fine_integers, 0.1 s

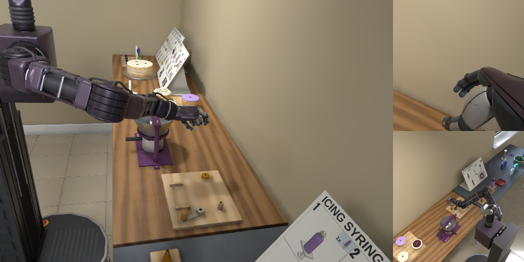R 610 -112 208, 54 16 -83, 84 -13 52, 42, tips 13 12 104, 20 67 105, 6 67 105, -8 34 55, -18 33 50. Base. Camera 364 -1036 707, 22 85 -48, 97 -20 10
61028,-11244,20798,20485,18771,7700,4248,1276,1177,10407,2027,6704,10530,563,6666,10510,-820,3386,5522,-1783,3274,5002,0,0,0

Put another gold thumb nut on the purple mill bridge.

62286,-13580,18027,22170,18588,6070,4262,1214,1205,10407,2026,6718,10531,560,6673,10509,-822,3389,5536,-1758,3273,4968,-2,-18,-3
